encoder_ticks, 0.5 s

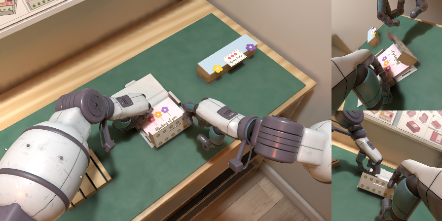R joints 16 32 -33 128 -7 -64 57, 563 -93 880, 33 20 -93, 95 -8 32, 17, tips 24 32 133, 26 84 135, 8 54 93. L joints 75 32 -83 81 94 -44 -56, 716 6 823, 15 -5 -99, -2 100 -5, 0, tips 24 -43 133, 28 -68 135, 9 -55 79. Torso joints 538. Base. Camera 301 190 1579, 44 -31 -84, -61 -79 -2
2231,2413,1668,3500,1969,1323,2695,17,24,32,133,26,84,135,8,54,93,2898,2417,1102,2970,3118,1550,1414,0,24,-43,133,28,-68,135,9,-55,79,538,0,0,2048

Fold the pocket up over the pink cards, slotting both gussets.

2175,2394,1669,3460,1821,1428,2758,17,24,32,133,26,84,135,8,54,93,2897,2415,1099,2967,3115,1551,1413,0,27,-57,126,29,-58,131,9,-56,78,537,0,0,2048
